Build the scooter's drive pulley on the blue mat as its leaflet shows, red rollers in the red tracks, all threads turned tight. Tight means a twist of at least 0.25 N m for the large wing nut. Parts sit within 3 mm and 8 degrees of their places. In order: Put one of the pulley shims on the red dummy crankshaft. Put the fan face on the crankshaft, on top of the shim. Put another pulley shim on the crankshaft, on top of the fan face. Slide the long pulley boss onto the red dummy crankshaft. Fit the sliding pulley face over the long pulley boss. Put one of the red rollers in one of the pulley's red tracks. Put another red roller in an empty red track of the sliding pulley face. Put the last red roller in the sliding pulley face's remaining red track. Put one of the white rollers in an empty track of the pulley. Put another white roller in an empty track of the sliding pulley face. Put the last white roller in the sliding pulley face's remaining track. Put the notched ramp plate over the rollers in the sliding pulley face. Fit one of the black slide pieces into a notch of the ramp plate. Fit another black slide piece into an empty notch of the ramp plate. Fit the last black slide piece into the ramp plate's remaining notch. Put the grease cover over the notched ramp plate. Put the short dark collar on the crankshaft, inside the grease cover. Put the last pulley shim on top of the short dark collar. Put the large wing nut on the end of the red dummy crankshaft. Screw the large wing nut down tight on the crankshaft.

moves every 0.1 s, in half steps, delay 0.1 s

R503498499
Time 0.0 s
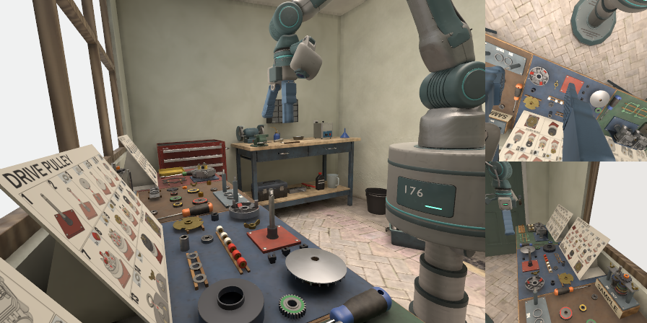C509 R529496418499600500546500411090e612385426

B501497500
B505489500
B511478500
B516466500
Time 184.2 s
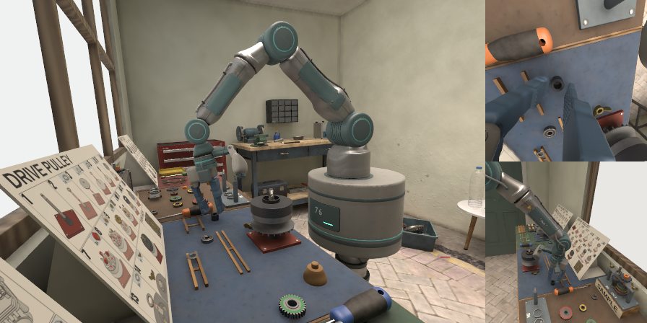C509 R476564427519598497597481485031e529435451

R500508500
R500500500
hold
hold
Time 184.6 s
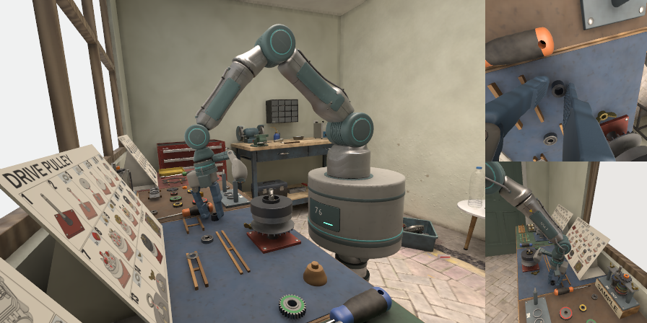C509 R476567427519598497597481485031e527436450

R503498499500500500483
hold
hold
hold
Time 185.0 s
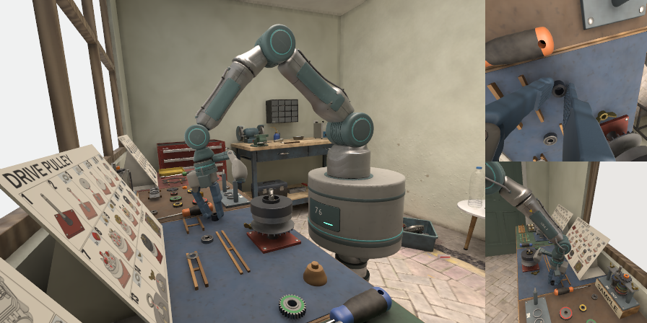C509 R476567427519598497597481485023e527436450

hold
hold
R502472501
R502444501500498500500
R506408496499492502500
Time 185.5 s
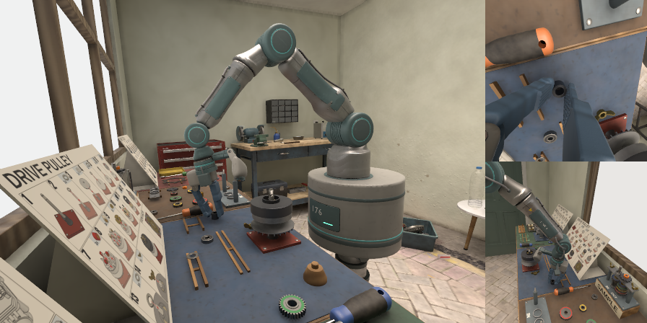C509 R475564427519598497597481485022e528436451

R513390490500488500500
R528382475502484501500
R545392458503482499500
R566414439501478498500
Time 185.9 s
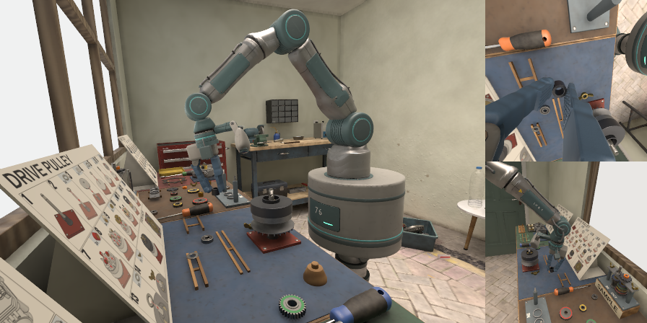C509 R479543424518598499598482494022e539426452

R581436425501478498500
R591460416501478498500
R594478413499478497500
R595490411499478497500
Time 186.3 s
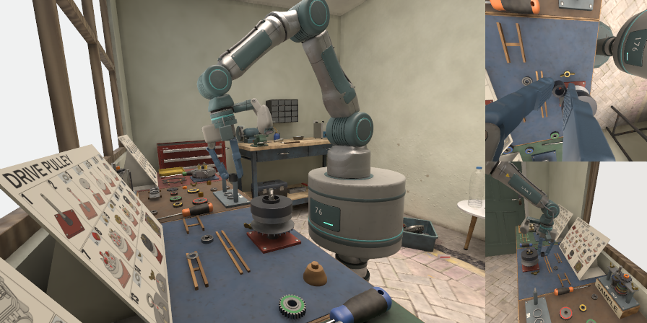C509 R495531409518598502598482509022e552418448

R591494414498482499500
R583496424498486499500
R569496438498488499500
R549496455499492497500
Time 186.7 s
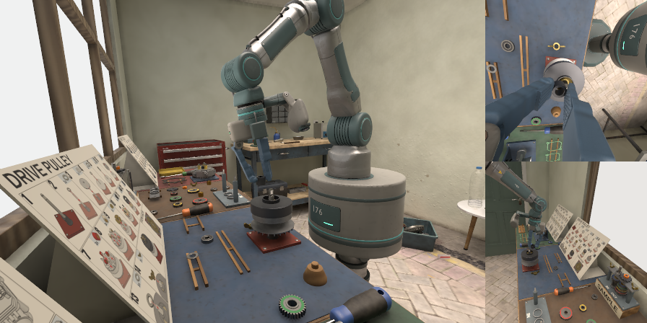C509 R513530392518598505596482521022e561416442

R533496472499496497500
R516498487
hold
hold
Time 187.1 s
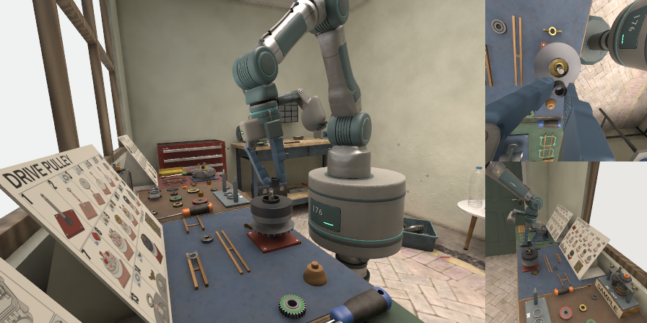C509 R519530387519598505595481524022e564416440

hold
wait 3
R500498504
hold
hold
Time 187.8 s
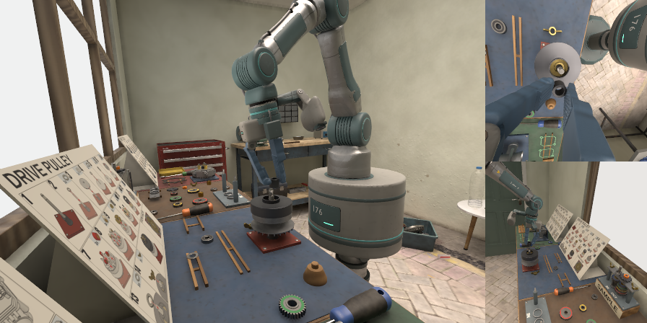C509 R518530387519598505595481524022e564416440

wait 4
R498498521
R493502538
R493508538
R497514523
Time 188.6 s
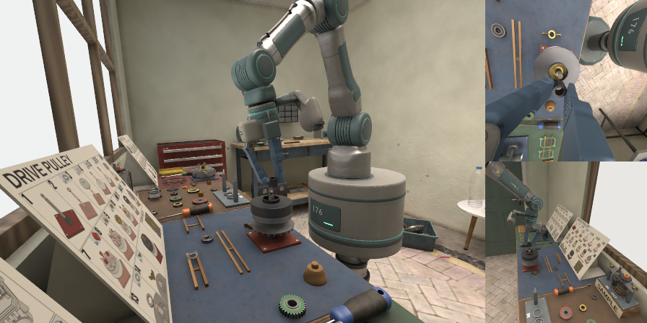C509 R518531390519598505595481523022e564415441

R501518509
R500520504
R501524503
R501528503
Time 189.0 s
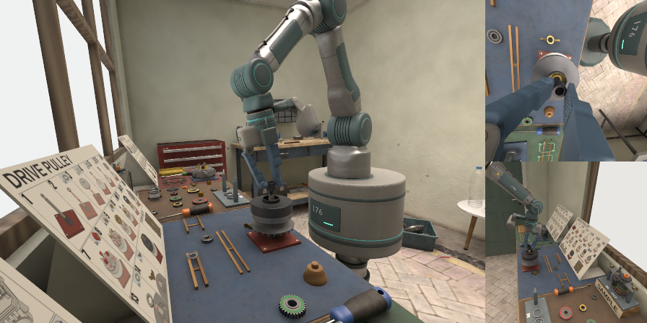C509 R517535393519598505595481523022e562416441

R502526501
R502522501
R501514503
hold
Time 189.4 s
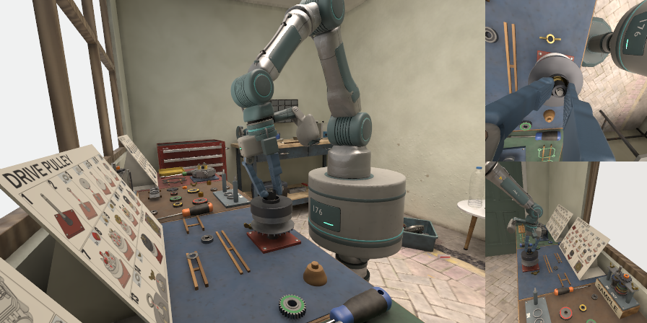C509 R517541393519598505595481523022e560418439

hold
hold
R501498503500500500510
R501498503500500500508
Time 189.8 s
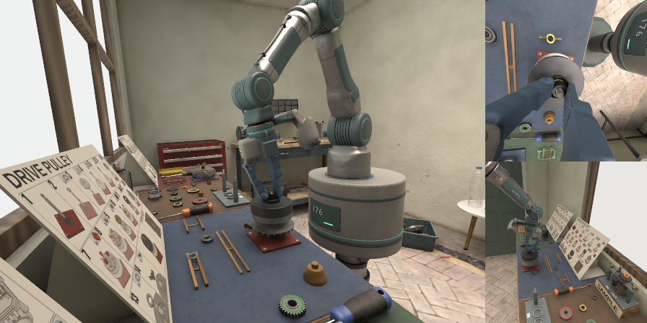C509 R517541393519598505595481524022e560418439

hold
hold
R501490503
R501470503498498499500
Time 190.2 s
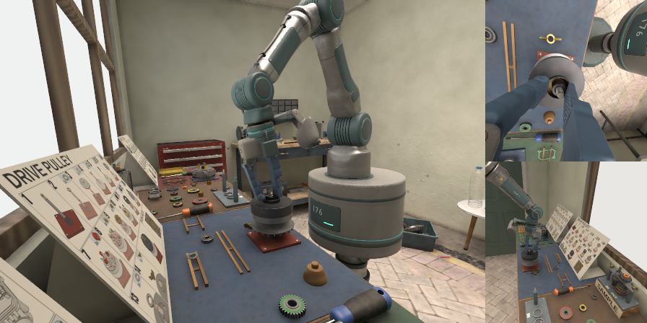C509 R517541393519598505595481524030e560418439

R494454498
R479448489499498502500
R453462477502498501500
R426484463500496500500
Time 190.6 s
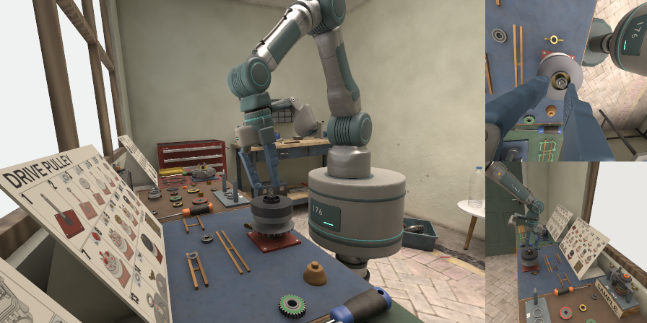C509 R514532392518598504595482525030e562416441

R403504452500494500500
R390510446499492502500
R387516443499492502500
R387524443499492502500
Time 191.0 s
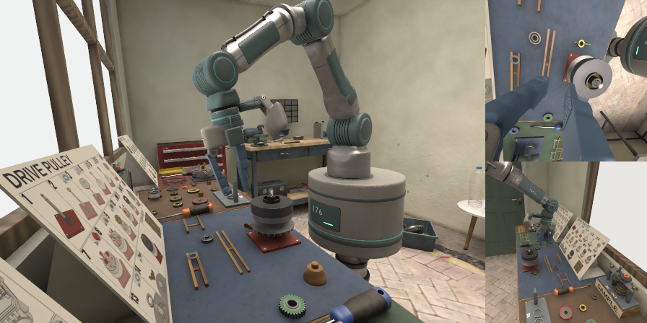C509 R494533381518598506594481529030e550425433

R398544449499492502500
R417566459498494504500
R442582472498494504500
R467584484
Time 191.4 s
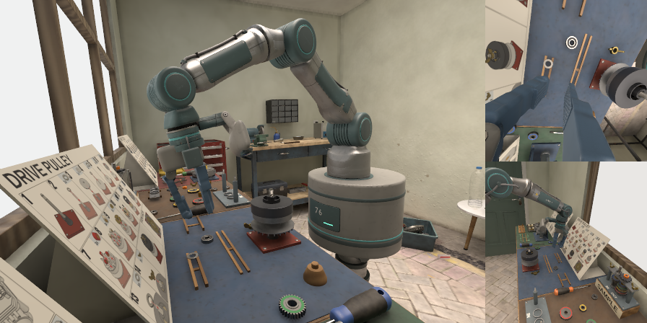C509 R475543371518598507592481534030e535443423

R485574494
R496554498498498504500
R501532503
hold
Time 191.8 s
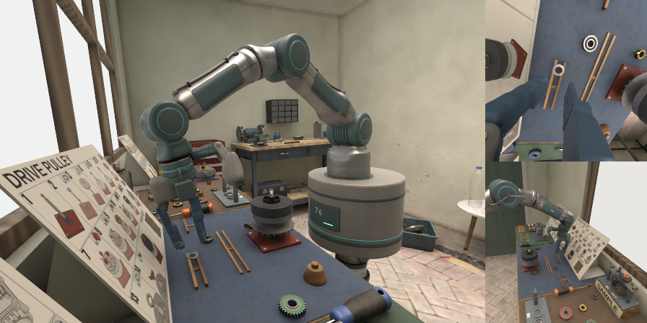C509 R472557369516598507592482536030e529454419

R501500503
hold
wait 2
R501498503
hold
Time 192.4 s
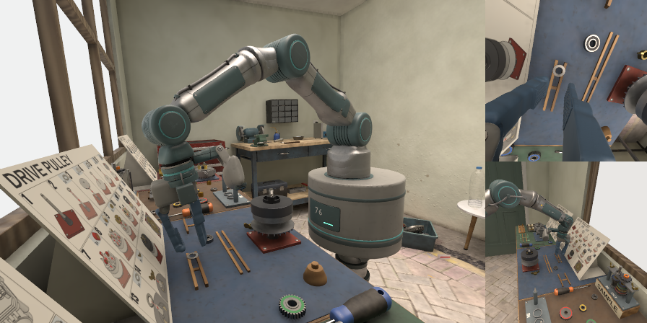C509 R472558370516599507592483536030e529454419

hold
R496514516
R493530527
R492542531
R493538523498500499500
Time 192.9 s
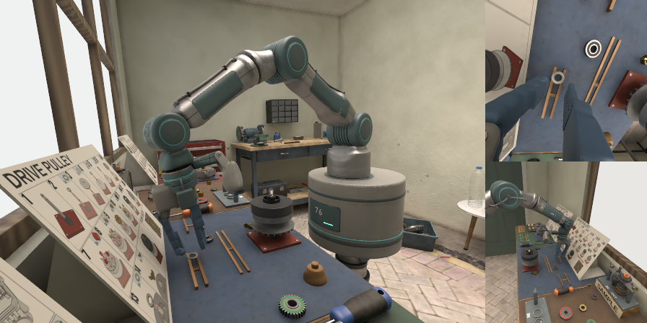C509 R471562373516599507592483536030e528455420

R497530514
R498520506
R500508500
R502502501
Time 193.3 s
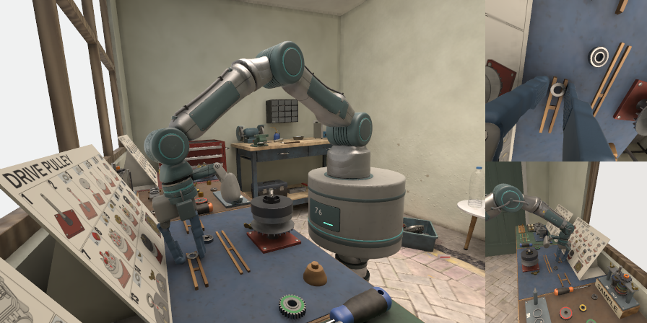C509 R470568375516598506592483536030e526457420

hold
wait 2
R501498503500500500486
hold
hold
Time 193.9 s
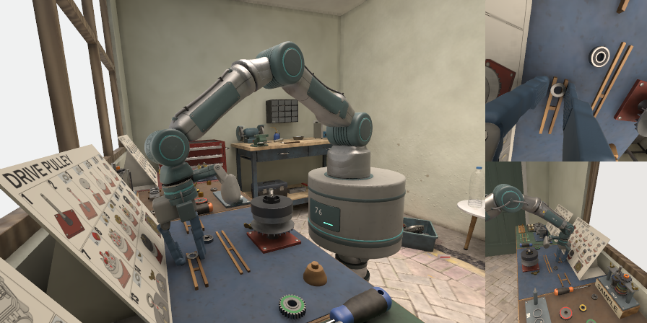C509 R470569375516598506592483536030e526458420

hold
hold
R504496502500500500492
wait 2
R504472502
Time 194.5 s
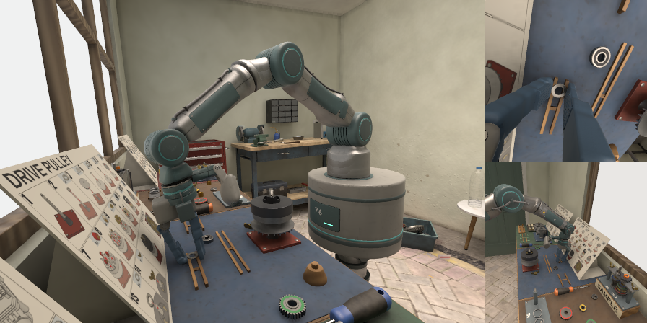C509 R469569375516599506592483536024e526458420

R505444504
R507408503500498500500
R513388505
R531380508500496500500
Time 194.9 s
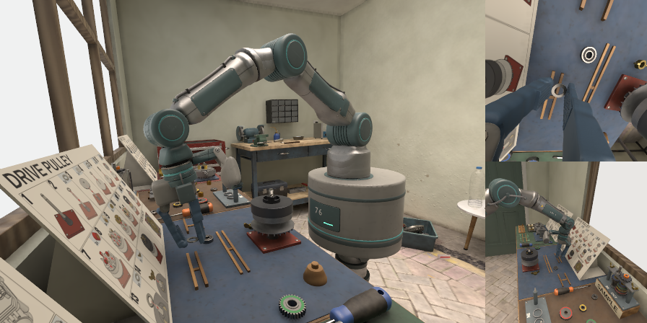C509 R470556375516599506592483536024e528453422

R553386518500494500500
R583408525501492498500
R604430530501494498500
R621458532501494498500
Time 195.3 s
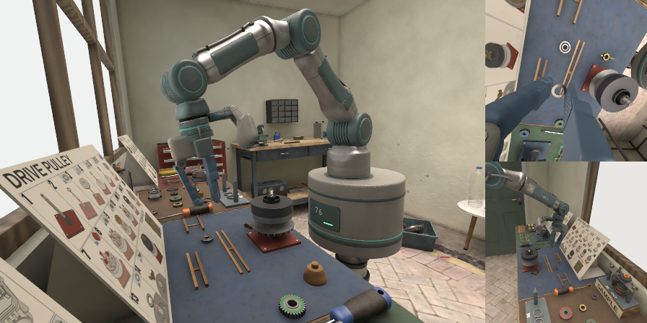C509 R482536378515599506590484540024e539436428

R626474535501494498500
R622484535501494498500
R612488533501494498500
R593494527
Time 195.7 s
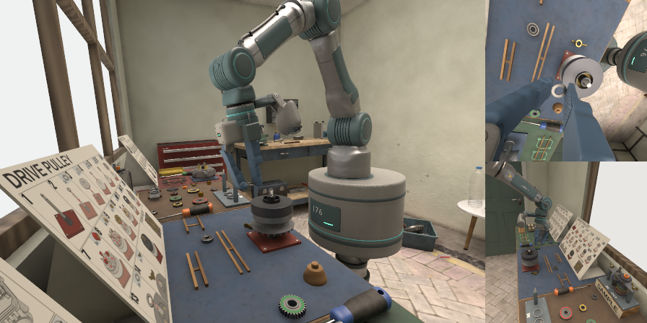C509 R507531385515599507589484544024e556421435

R571500521
R542512513
R521520507501498498500
R507516503
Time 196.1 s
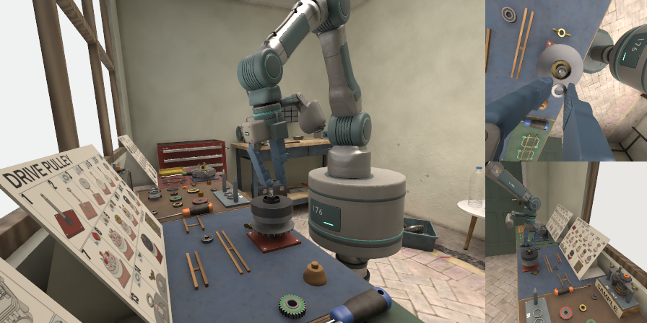C509 R519533388515599508588483545024e564416439

hold
hold
hold
hold
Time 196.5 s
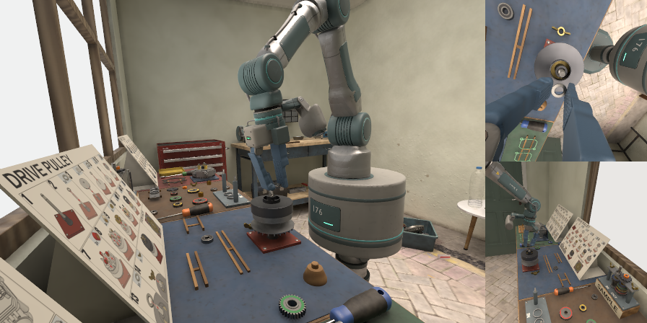C509 R519534388515599508587483545024e564416439

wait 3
R494502519
R486506535
R486512535
R492516520
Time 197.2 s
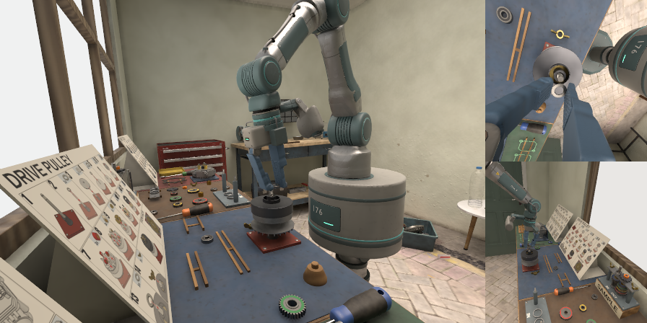C509 R518535391516598508587483545024e564416440

R499520508
R500520504
R501518503
R501516503
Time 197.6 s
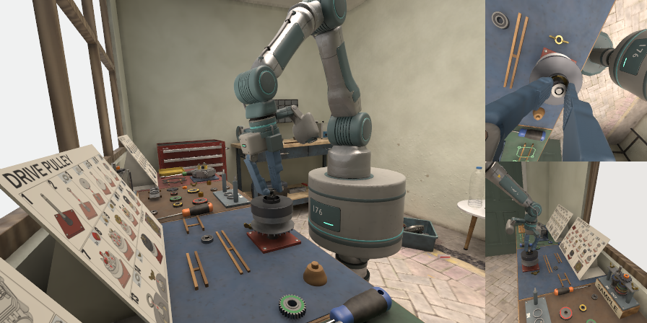C509 R517539394516598508587483545024e562417440

R502510501
hold
hold
hold
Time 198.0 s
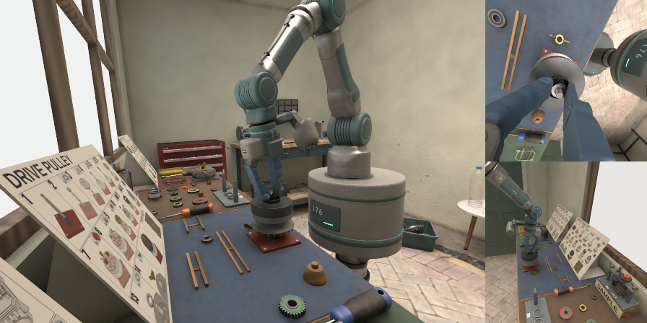C509 R517541394515598508587483545024e561417439

R501496503500500500536
hold
hold
hold
hold
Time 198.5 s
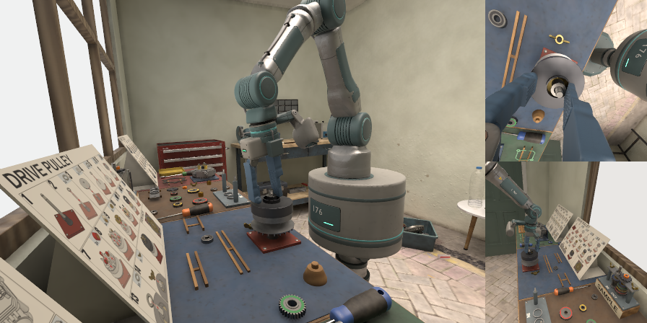C509 R517541394515598508587483545060e561417439

hold
R501488503
R501470503
R497450512498500504500
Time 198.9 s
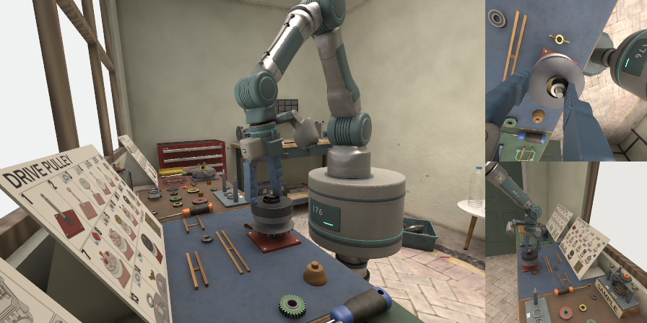C509 R517540394516598508587483545060e562417440

R490438529498500506500
R482442549497500507500
R473458567495500507500
R470488568495500507500
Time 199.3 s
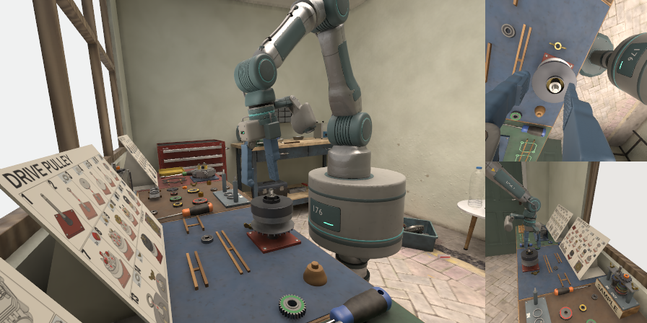C509 R515530399512599506588486546060e566413446

R475518557497500507500
R484554534499500508500
R493584517496500509500
R500600506495500511500
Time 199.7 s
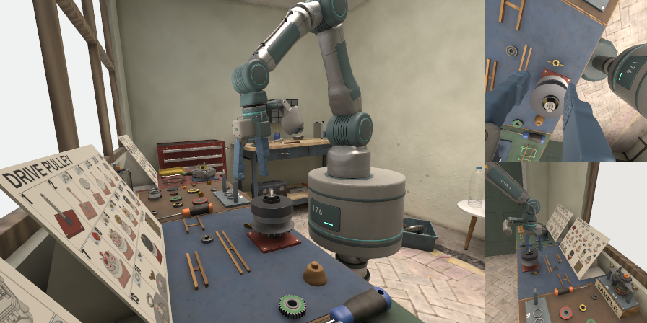C509 R509535410507600503588493546060e565412450

R501594503495500511500
R502574501
R502552501498500506500
R502530501
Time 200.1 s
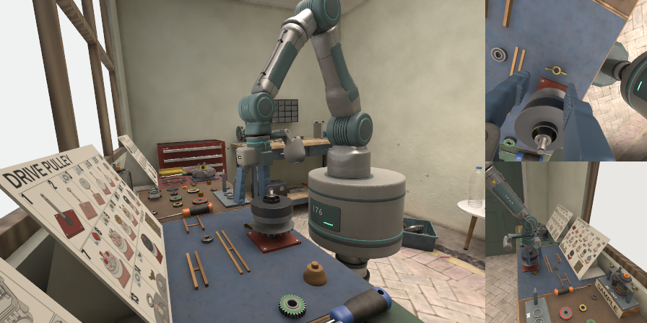C509 R509552410502600501589498546060e559416446

hold
hold
hold
hold
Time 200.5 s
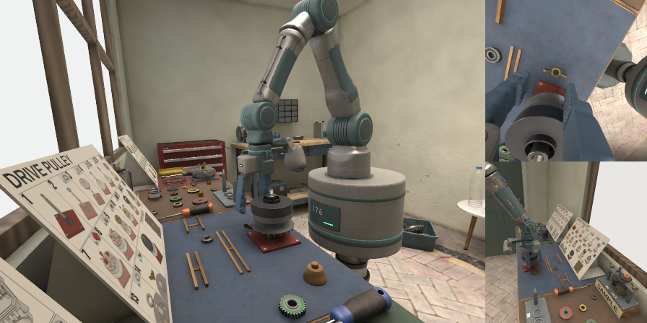C509 R509556410500600500589500546060e557417444

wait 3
R496522509
R493544517
R494554519
R497544514
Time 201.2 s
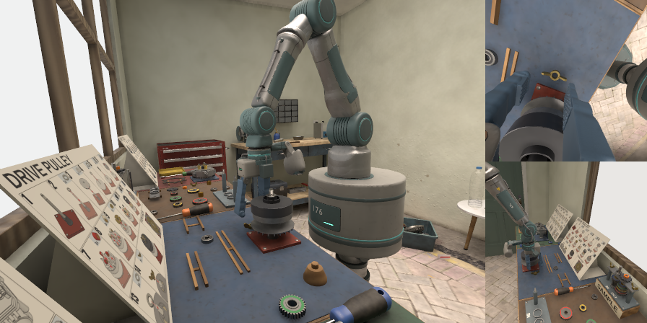C509 R508560412500600500589500546060e554419443

R499534508
R497524501
R498512499
R500502500
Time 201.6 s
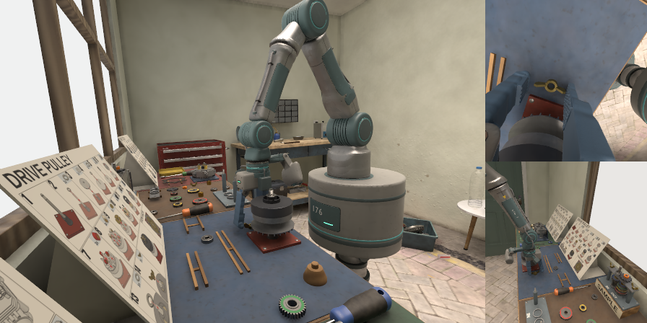C509 R507568413500600500589500546060e549423441

hold
hold
hold
R502498501500498500480
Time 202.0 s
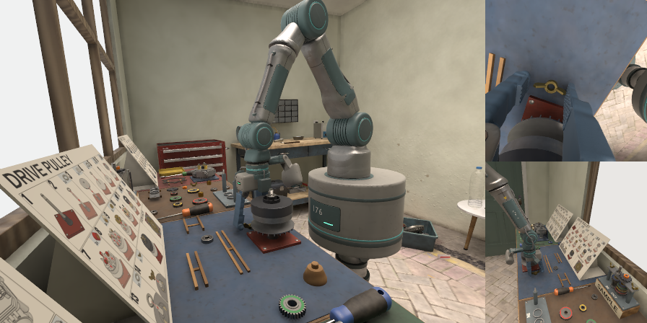C509 R507569413500600500589500546060e548423440

hold
hold
hold
hold
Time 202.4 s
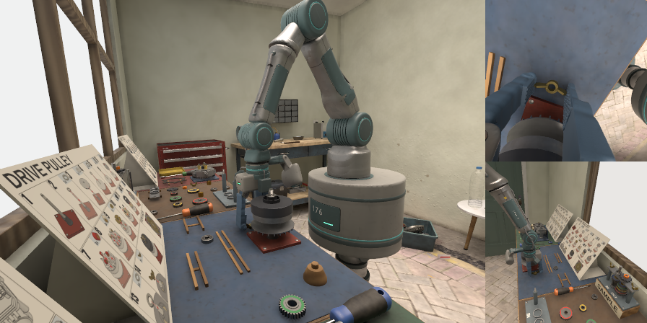C509 R507569413500600500588500547050e548423440

hold
R501474503
R501448503
R502416501
R500396500
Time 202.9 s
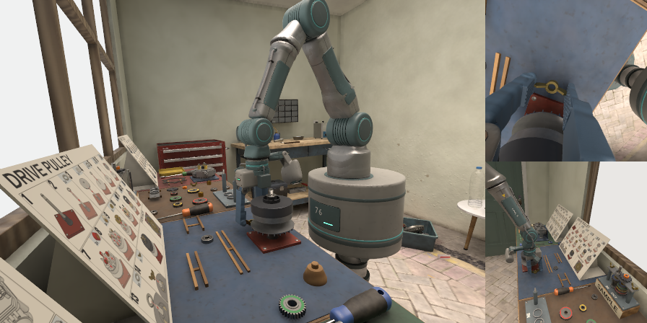C509 R507562413500600500588500547050e554419444

R500380500
R500376500
R505386493
R512402486501496498500
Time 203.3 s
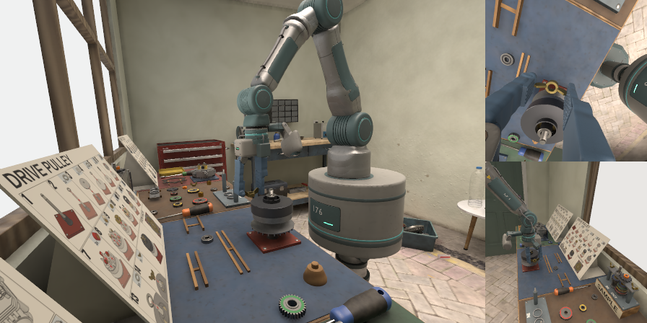C509 R507542413500600500588501547050e565412451

R523430471501490498500
R534454454500482500500
R548484435500474500500
R556500426500470500500
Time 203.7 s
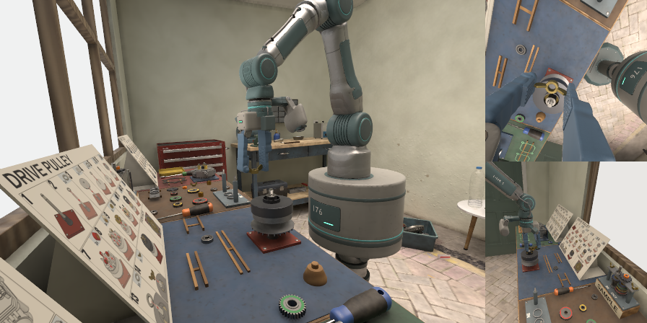C509 R511527408500600500585500552050e573409455

R552512433498474499500
R541516448498480499500
R526522469
R512524486
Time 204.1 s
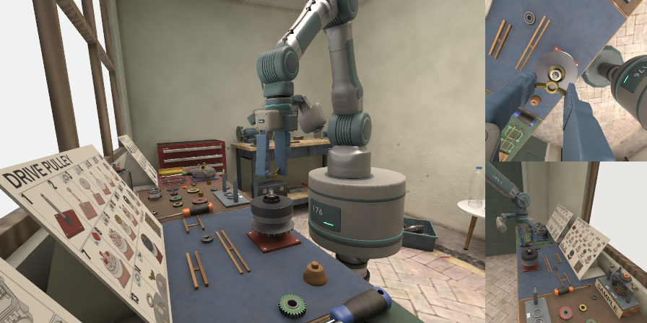C509 R521528394500600501574500567050e575409450

R505516498
hold
hold
hold
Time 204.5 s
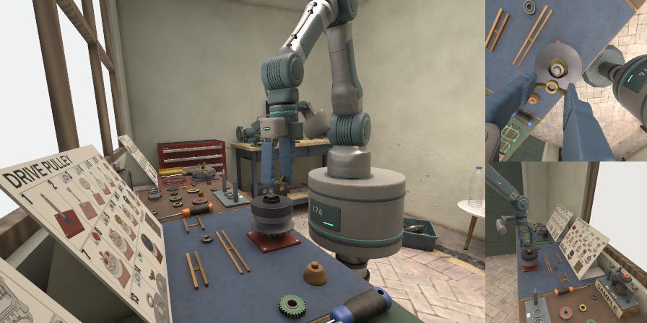C509 R523532392500600500573500568050e574410447

hold
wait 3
R489500515
R479502526
R478506528
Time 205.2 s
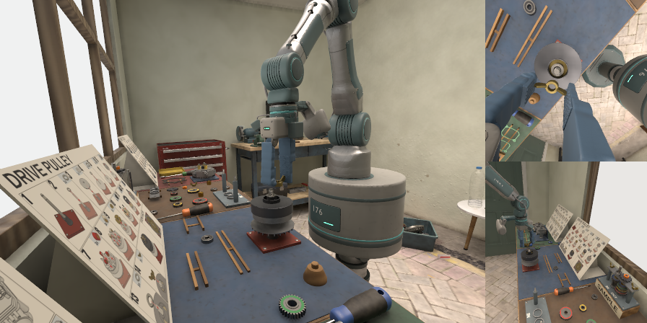C509 R522532393500600500573500568050e574410448

R485510520
R495514511
R500516504
R502516501
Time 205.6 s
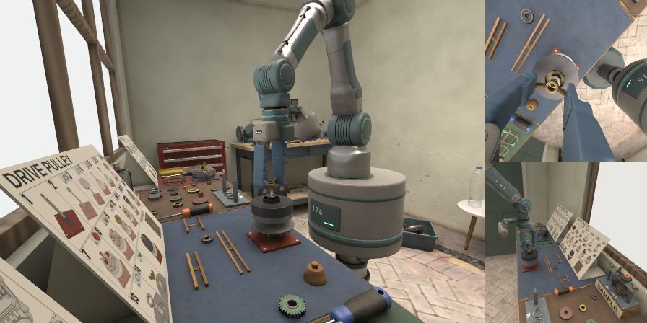C509 R518535397500600500573500568050e572411448

R502512501
R499506502
hold
hold
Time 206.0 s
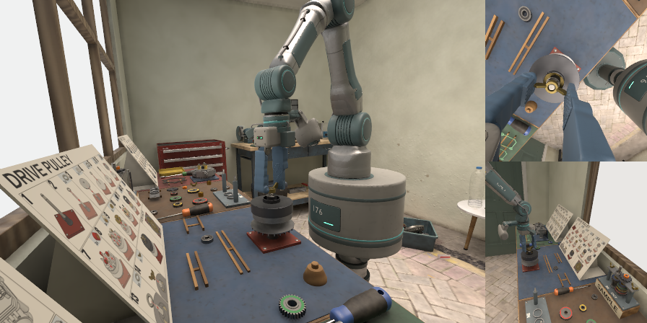C509 R519537397500600500573500568050e571411447

R499500502
R499502502
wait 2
R505500493500546500500
R511500485500592500500
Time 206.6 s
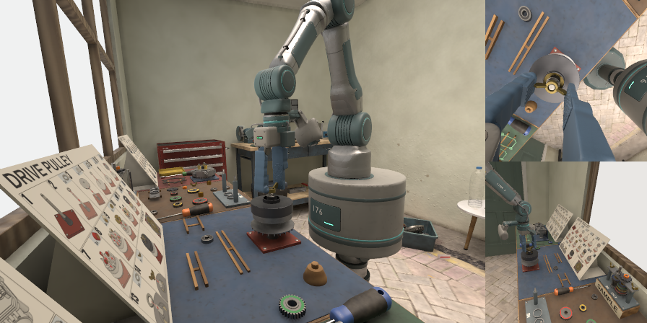C509 R519537396500600500580500561050e571411446

R509500478500618500500
R505500476500620500500
R499500476500620500500
R496500479497612501500
